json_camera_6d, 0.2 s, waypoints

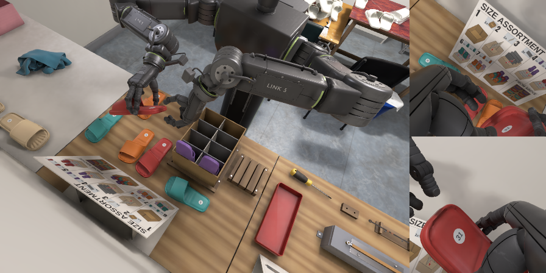R -169 -84 610, -5 91 41, -54 32 -78, 68, tips 13 1 104, 19 83 106, 5 82 105, -8 35 47, -18 35 43. L -97 -69 563, -83 -11 55, -9 -94 -32, 30, tips 13 -18 104, 20 -61 106, 5 -61 105, -8 -34 55, -18 -33 50. Base. Camera 1690, 11 -51 -86
{"right": {"position": [-0.169, -0.084, 0.610], "rotation": [0.837, 0.264, -0.479, -0.544, 0.318, -0.777], "gripper": 0.068, "thumb": [0.013, 0.001, 0.104], "index": [0.019, 0.083, 0.106], "middle": [0.005, 0.082, 0.105], "ring": [-0.008, 0.035, 0.047], "little": [-0.018, 0.035, 0.043]}, "left": {"position": [-0.097, -0.069, 0.563], "rotation": [-0.552, 0.313, -0.773, -0.087, -0.943, -0.320], "gripper": 0.030, "thumb": [0.013, -0.018, 0.104], "index": [0.020, -0.061, 0.106], "middle": [0.005, -0.061, 0.105], "ring": [-0.008, -0.034, 0.055], "little": [-0.018, -0.033, 0.050]}, "base": [0.000, 0.000, 0.000]}

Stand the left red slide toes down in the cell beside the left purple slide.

{"right": {"position": [-0.169, -0.085, 0.610], "rotation": [0.838, 0.263, -0.479, -0.544, 0.318, -0.777], "gripper": 0.054, "thumb": [0.013, 0.017, 0.105], "index": [0.020, 0.079, 0.107], "middle": [0.005, 0.070, 0.105], "ring": [-0.008, 0.035, 0.047], "little": [-0.018, 0.034, 0.044]}, "left": {"position": [-0.096, -0.070, 0.563], "rotation": [-0.552, 0.313, -0.773, -0.087, -0.944, -0.319], "gripper": 0.030, "thumb": [0.013, -0.018, 0.104], "index": [0.020, -0.061, 0.105], "middle": [0.005, -0.061, 0.105], "ring": [-0.009, -0.034, 0.054], "little": [-0.018, -0.033, 0.050]}, "base": [-0.003, -0.020, 0.089]}
